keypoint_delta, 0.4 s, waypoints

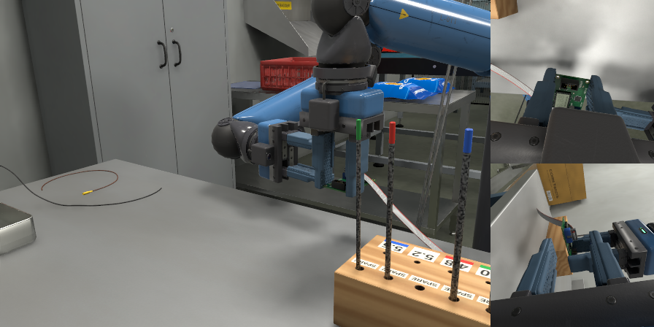R 110 193 639, 65 1 -76, 1 -100 0, 40. L 117 196 552, 0 100 0, -69 0 72, 39. Camera 287, -1 29 96, 100 4 0

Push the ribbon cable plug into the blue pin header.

R514488531500499501500499501 L486512511522500465478500534
